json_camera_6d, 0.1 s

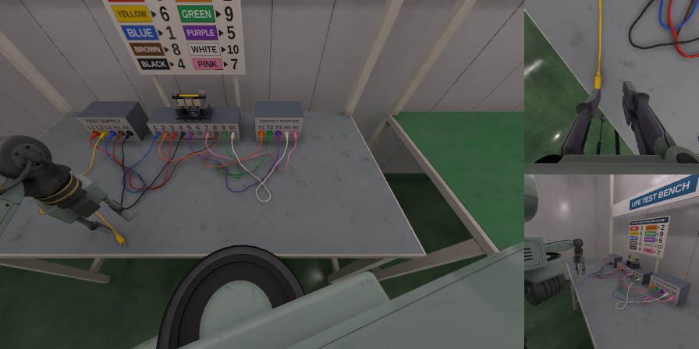R -397 124 466, 1 61 79, 51 -68 52, 36. Base. Head -18 52. Camera 525, 0 -62 -79
{"arm": {"position": [-0.397, 0.124, 0.466], "rotation": [-0.858, -0.404, 0.317, 0.513, -0.682, 0.521], "gripper": 0.036}, "base": [0.000, 0.000, 0.000], "head": [-0.315, 0.906]}

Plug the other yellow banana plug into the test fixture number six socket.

{"arm": {"position": [-0.421, 0.144, 0.467], "rotation": [-0.805, -0.471, 0.361, 0.593, -0.636, 0.493], "gripper": 0.036}, "base": [0.000, 0.000, 0.000], "head": [-0.315, 0.906]}
